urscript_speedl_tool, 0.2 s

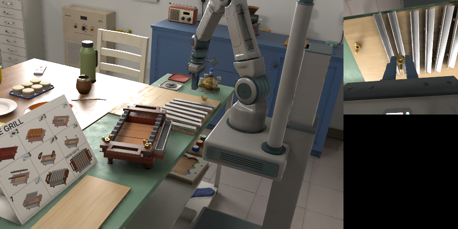R 165 667 1756, 0 100 0, -43 0 -90, 18. Base. Camera 802, 3 43 90, 100 -7 0

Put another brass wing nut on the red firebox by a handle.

speedl(in_tool([-0.050, 0.097, -0.032, -0.01, 0.01, -0.71]), a=5)
rq_move(254)
set_base([0.000, 0.000, 0.00])
